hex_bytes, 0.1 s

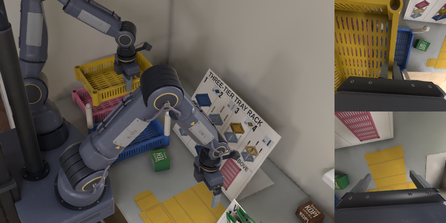R 170 1131 880, 0 100 0, 42 0 -91, 110. L -108 989 1238, 0 100 0, 50 0 -87, 10. Base. Camera 1238, 3 67 75, 100 -4 0

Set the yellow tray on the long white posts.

8008008008008008000007D29337FF8037FE819FF5800800800
